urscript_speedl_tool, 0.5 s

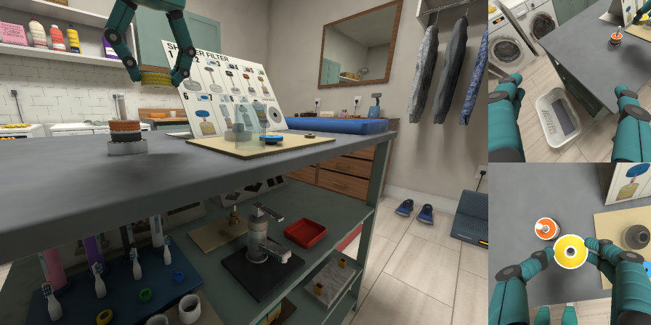R -148 -61 346, -20 94 29, 82 0 57, 41, tips 0 -29 145, 12 28 146, -12 29 147. L -406 -181 4, -12 61 79, 98 21 -2, 126, tips 0 75 145, 12 -74 147, -12 -74 147. Base. Head -33 15. Camera 954, 0 26 97, 100 0 0

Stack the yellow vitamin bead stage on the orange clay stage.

speedl(in_tool([0.012, -0.045, 0.000, 0.02, 0.00, -0.05]), a=5) # right
rq_move(203) # right
set_thumb([0.000, 0.000, 0.000]) # right
set_index([0.000, 0.000, 0.000]) # right
set_middle([0.000, 0.000, 0.000]) # right
speedl(in_tool([0.000, 0.000, 0.000, 0.00, 0.00, 0.00]), a=5) # left
rq_move(0) # left
set_thumb([0.000, 0.000, 0.000]) # left
set_index([0.000, 0.000, 0.000]) # left
set_middle([0.000, 0.000, 0.000]) # left
set_base([0.000, 0.000, 0.000])
set_head([0.00, 0.00])
